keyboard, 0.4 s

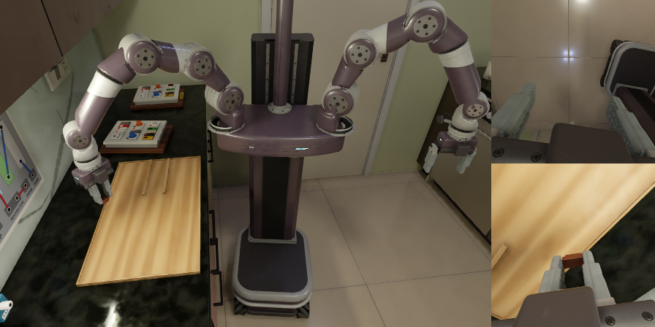R -456 661 708, 0 100 0, -53 0 -85, 26. L 627 632 788, 0 100 0, -100 0 6, 94. Base. Camera 770, -1 61 79, 100 2 0

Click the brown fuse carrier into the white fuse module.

R> d4 r1 w92 e11 x26
